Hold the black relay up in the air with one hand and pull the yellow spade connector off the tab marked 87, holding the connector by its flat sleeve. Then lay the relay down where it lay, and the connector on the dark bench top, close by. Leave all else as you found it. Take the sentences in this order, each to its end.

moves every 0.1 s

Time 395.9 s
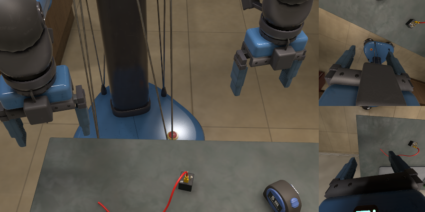C550 R456619336500600500598500522094e436585410 L550624369500600500402500478094e537589444

R500500500500500500460 L500500500500500500460
L495503498496502500500
L487508494491505500500
L477513490485509500500
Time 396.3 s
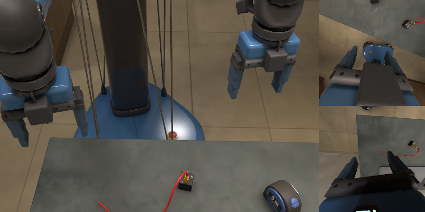C550 R456619336500600500598500522080e436585410 L547627367500600491401498484076e536589447

L469516486479512500500
L464519484475514500500
L462520482474515500500
L462522480474515500500
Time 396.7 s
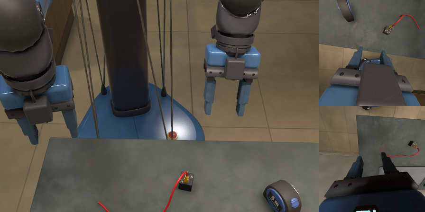C550 R456619336500600500598500522054e436585410 L531636360494590457400497506054e533591463

L462525478475515501500
L468526479479512501500
L476526479485508500500
L485523482492504500500
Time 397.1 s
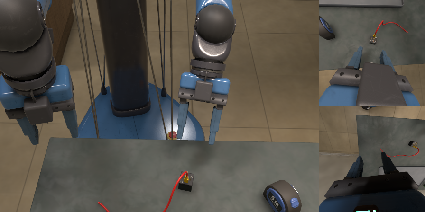C550 R456619336500600500598500522054e436585410 L518647350486576436402500522054e533591467

L493518486
L497511491499501501500
L499504496
hold
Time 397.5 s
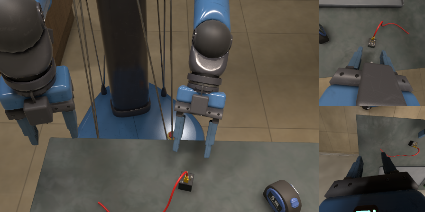C550 R456619336500600500598500522054e436585410 L517651347484575435403500523054e533591463

R500499501
hold
L499506495
L497515487
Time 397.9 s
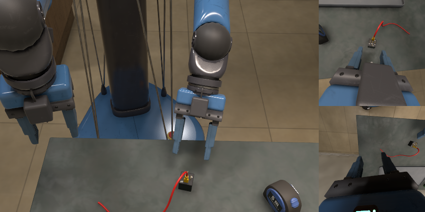C550 R456619336500600500598500522054e436585410 L517653345484574435403500523054e533591462

L496520481
L496522480
L496519483
L497513488
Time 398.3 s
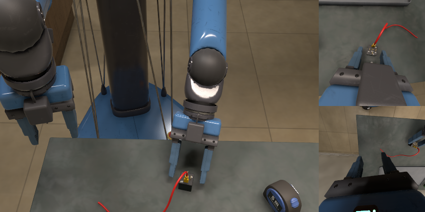C550 R456619336500600500598500522054e436585410 L515662337484575435403500523054e531590451

L499507493
hold
L500500501
hold
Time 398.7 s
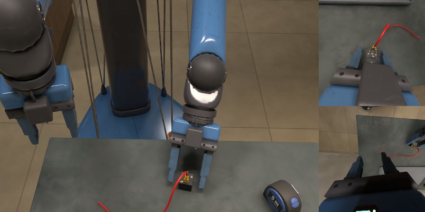C550 R456619336500600500598500522054e436585410 L515664336484575435403500523054e531589448

L500500500500500499460
L500500500500500499460
L500499500500500500460
L500499500500500500460
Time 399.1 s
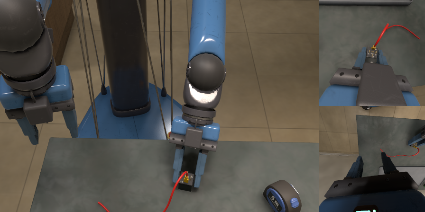C550 R456619336500600500598500522054e436585410 L515663336485575435403500523028e531589448

L500500500500500500466
hold
hold
R505501498502503498500 L500495501
R513504496504507494500 L500487501499502501500
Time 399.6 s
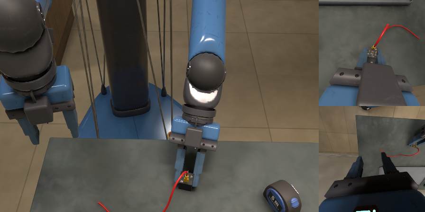C550 R457620336501600501598499520054e437584409 L515663336485575435403500523027e531589448

R521505493507512490500 L500477500498505501500
R528506492510517487500 L499469500498508501500
R531505493513519487500 L499466501497512502500
R531502495516520487500 L499464502496517503500
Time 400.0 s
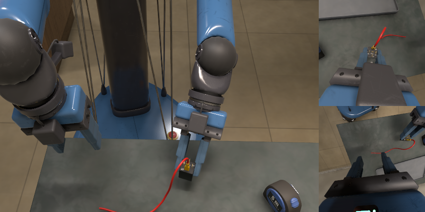C550 R467622333517598511598483499054e438581401 L514652337477573435405499532027e532590453

R529499497518520487500 L498464503496521504500
R526496500519519489500 L497468504495522504500
R524492501521518490500 L498471503494522504500
R523489501521517491500 L498472504495522504500
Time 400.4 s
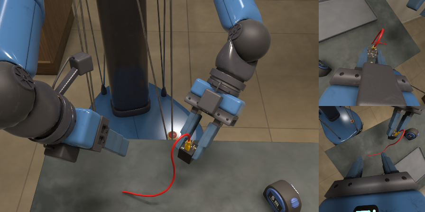C550 R480621332542585532587471460054e439575391 L513636338451565442423498563027e534590452

R521486500522517492500 L499475504496520503500
R519483498523517492500 L499480503496517502500
R518481497523516493500 L499484502497513502500
R517479496523515494500 L499487502498510502500
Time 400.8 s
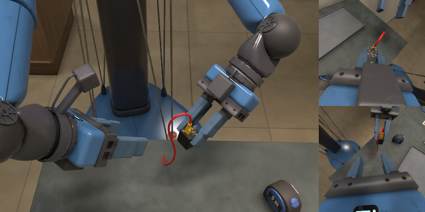C550 R489614331561565545570481431054e439569383 L513627340435560453441500581027e536589446

R517480496521514494500 L500491502498506501500
R517484498519513495500
R517492502514509496500 L500499501500500501500
R516500506507504498500
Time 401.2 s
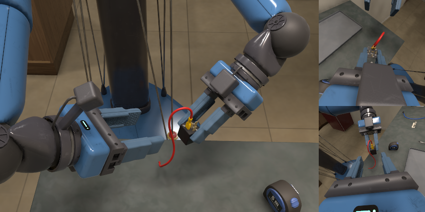C550 R497607330574547548555499417054e439565379 L513624340432559456446501584027e537589445

R512503506 L500500500
R505502503500501500500
hold
hold
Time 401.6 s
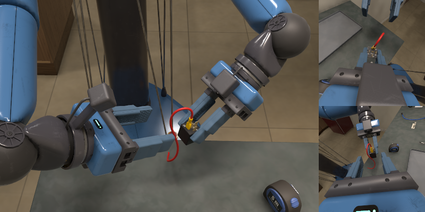C550 R500608332575546548554500416054e440566381 L513625340432558456446500584027e537589444

hold
hold
hold
hold
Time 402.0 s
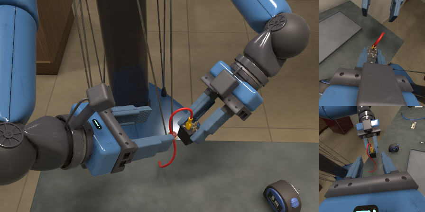C550 R500608332575546548554500416054e440566381 L513625340432559456446500584027e537589444

hold
hold
hold
hold
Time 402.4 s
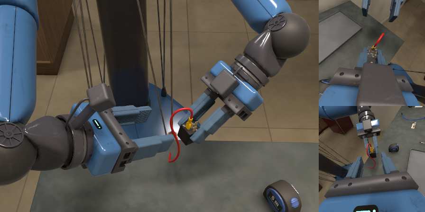C550 R500608332575546548554500416054e440566381 L513625340432559456446500584027e537589444

hold
hold
hold
hold
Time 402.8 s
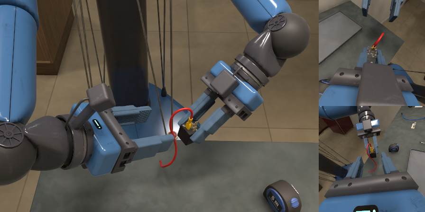C550 R500608332575546548554500416054e440566381 L513625340432559456446500584027e537589444

hold
hold
hold
hold
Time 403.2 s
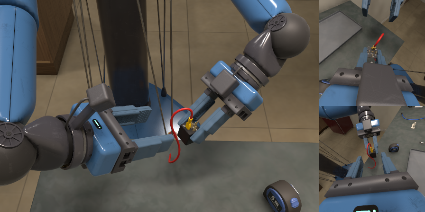C550 R500608332575546548554500416054e440566381 L513625340432559456446500584027e537589444

hold
hold
hold
hold
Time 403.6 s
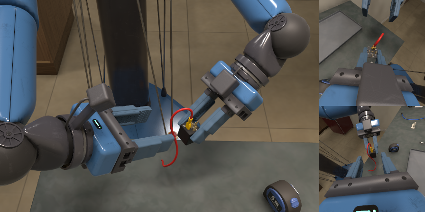C550 R500608332575546548554500416054e440566381 L513625340432559456446500584027e537589444

hold
hold
hold
hold
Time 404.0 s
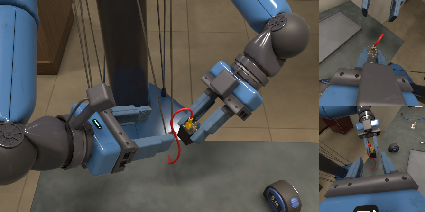C550 R500608332575546548554500416054e440566381 L513625340432559456446500584027e537589444

hold
hold
hold
R501500501
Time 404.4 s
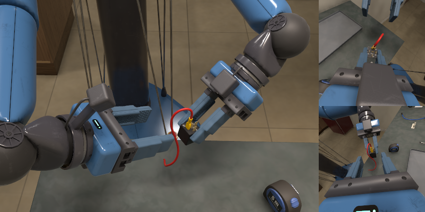C550 R500608332575546548554500416054e440566381 L513625340432559456446500584027e537589444

R507503505
R514508510
R519511513
R521512514
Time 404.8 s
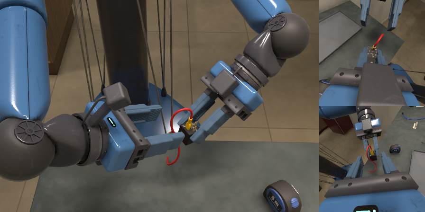C550 R505611335575546548554500416054e442568383 L513625340432559456446500584027e537589444

R520511514
R518510512
R513507509
R508505506
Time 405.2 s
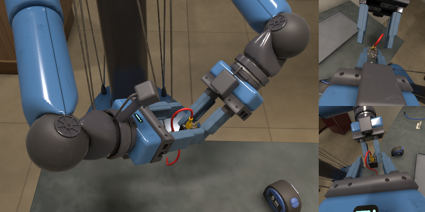C550 R513616340575546548554500416054e445570386 L513625340432558456446500584027e537589444

R504503503
hold
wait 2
R500499500500500500460
R500499500500500500460
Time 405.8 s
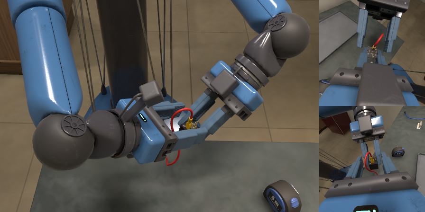C550 R514617341575546548554500416054e446570387 L513625340432559456446500584027e537589444

R500499500500500500460
hold
R500500500500500500461
hold
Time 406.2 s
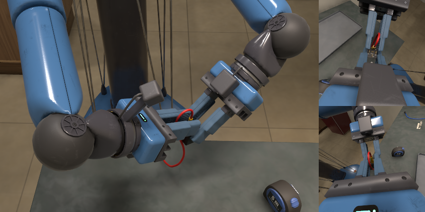C550 R514617341575546548554500416014e446570386 L513625340432558456446500584027e537589444

hold
hold
R500498501
R500496501
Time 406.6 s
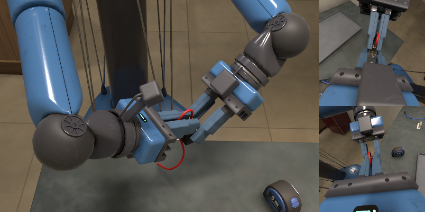C550 R514616341575546548554500416009e446570387 L513624340432558456446500584027e537589444

R501495501497499498500
R501495502493498495500
R501496501498499498500
R501496500510502505500 L500503500501500499500
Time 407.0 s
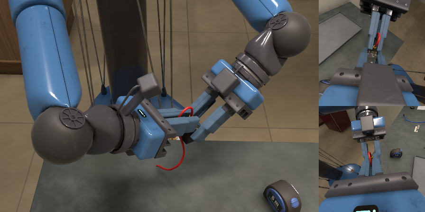C550 R514616341576547546554495416009e445571388 L513624340431558456446501584027e537589445

L500503500
R500497501495498495500
R500497501493497494500
R500497501506501503500
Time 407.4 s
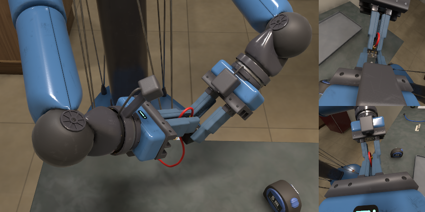C550 R514616341575546547554496416009e445571388 L513624340431558456446501584027e537589444

hold
R500497501495498496500
hold
R500497500506501502500
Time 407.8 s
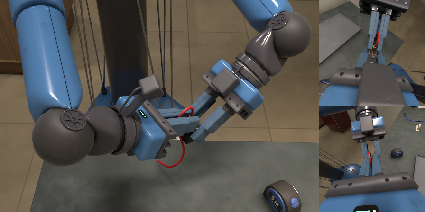C550 R514616341575546547554496416009e445571388 L513624340431558456446501584027e537589444

hold
R500497501495498496500
R500497501493498495500
R500496500506501503500
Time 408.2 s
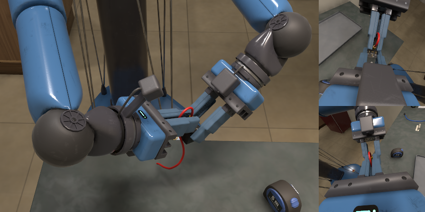C550 R514616341575546547554496416009e445571388 L513624340431558456446501584027e537589444

R501496500510502505500
R501497500501500500500
R500497501496499496500
R499497501497499497500
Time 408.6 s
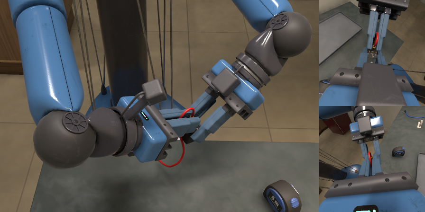C550 R514615341575546548553501415009e446570387 L513624340431558456446501584027e537589444

hold
hold
hold
hold
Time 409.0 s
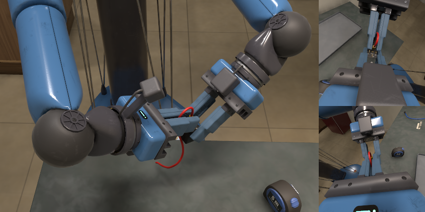C550 R514615341575546547553500416009e446571387 L513624340431558456446501584027e537589444

hold
L500503500
hold
hold
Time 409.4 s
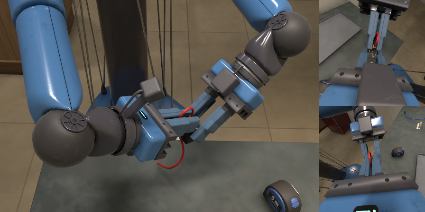C550 R514616341575546547554500416009e446571387 L513624340431558456446501584027e537589444

hold
hold
hold
hold
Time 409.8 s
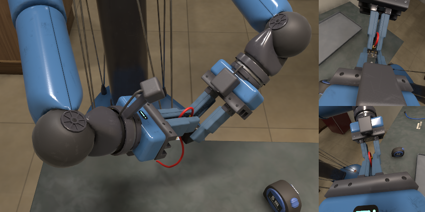C550 R514616341575546547554500416009e446571387 L513624340431558456446501584027e537589444

hold
hold
hold
hold
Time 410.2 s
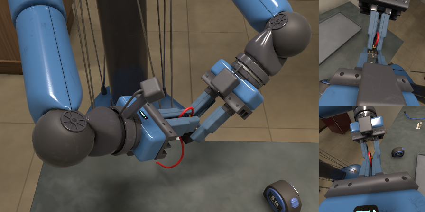C550 R514616341575546547554500416009e446571387 L513624340431558456446501584027e537589444

hold
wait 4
R500496501496498496500
R500496501494498495500
R501496501503501501500
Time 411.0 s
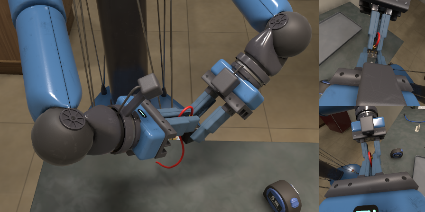C550 R514615341576546546555494416009e445572388 L513624340431558456446501584027e537589444

R501496500512502506500
R501496500503500500500
R500497501491497493500
R500497501499499498500
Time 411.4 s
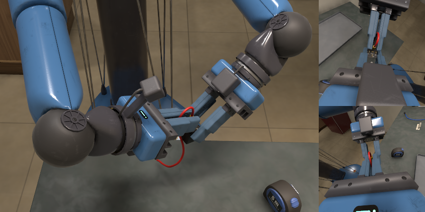C550 R514615341575546547554496416009e445571388 L513624340431558456446500584027e537589444

R500496500510502505500
R500496501502500500500
R500497501491497493500
R501497501499499498500
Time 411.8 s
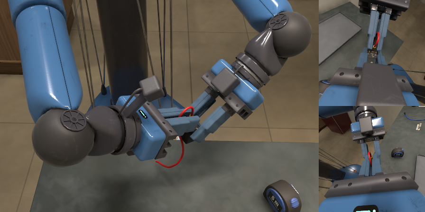C550 R514615341575546547555496416009e445571388 L513624340431558456446501584027e537589444

R501496500510502506500
R501496501502500501500
R500497501491498493500
R500497501499500497500
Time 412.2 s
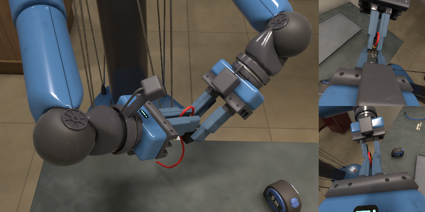C550 R514615341575547547554496416009e445571388 L513624340431558456446501584027e537589444

R500496500510502505500
R500496501502500500500
R500497501491497493500
R500497501499499498500
